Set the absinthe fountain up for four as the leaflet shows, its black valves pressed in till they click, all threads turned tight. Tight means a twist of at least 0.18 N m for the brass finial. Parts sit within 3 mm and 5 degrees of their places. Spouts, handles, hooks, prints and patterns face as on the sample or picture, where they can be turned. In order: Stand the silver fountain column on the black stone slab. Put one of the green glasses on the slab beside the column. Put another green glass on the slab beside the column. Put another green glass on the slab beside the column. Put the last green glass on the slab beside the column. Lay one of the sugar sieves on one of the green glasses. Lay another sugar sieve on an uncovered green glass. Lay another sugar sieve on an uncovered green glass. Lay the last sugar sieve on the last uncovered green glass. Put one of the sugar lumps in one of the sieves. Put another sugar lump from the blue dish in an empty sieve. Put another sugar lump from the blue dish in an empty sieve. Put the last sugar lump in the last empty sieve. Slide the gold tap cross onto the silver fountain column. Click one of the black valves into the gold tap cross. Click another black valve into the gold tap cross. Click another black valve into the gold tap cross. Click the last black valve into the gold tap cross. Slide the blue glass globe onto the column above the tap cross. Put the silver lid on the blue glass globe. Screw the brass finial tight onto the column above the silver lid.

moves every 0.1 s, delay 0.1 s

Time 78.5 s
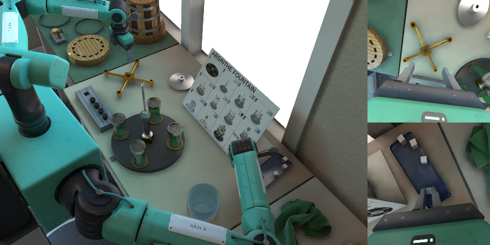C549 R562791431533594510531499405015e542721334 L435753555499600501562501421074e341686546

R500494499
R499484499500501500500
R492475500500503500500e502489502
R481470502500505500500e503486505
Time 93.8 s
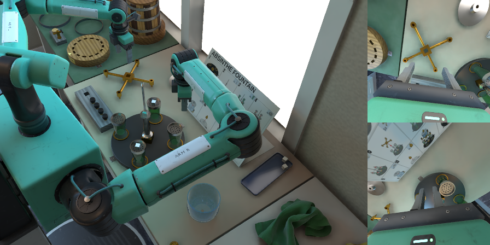C549 R499753482499600500503500400021e534685396 L434753555499600501562501421074e341685546

R542504467500493500500
R542505467499494500500
R542505467499494500500
R541504467500493500500e507504465
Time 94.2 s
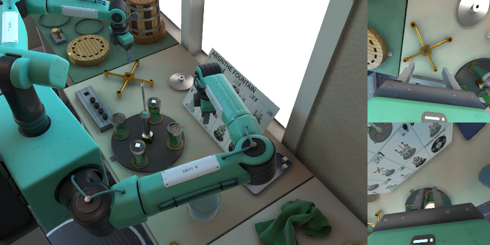C549 R518755469499600500514500401021e541689378 L434753555499600501562501421074e341686546

R541505467500493499500
R541505467500493499500
R541506467500493500500
R542506467500493500500
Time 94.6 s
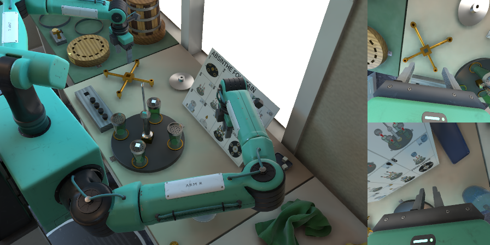C549 R537758455499600500524500403021e544691362 L434753555500600501562501421074e341686546

R542506468500493500500
R542507469500493500500e500505479
R543507471500493499500
R543507472500493499500
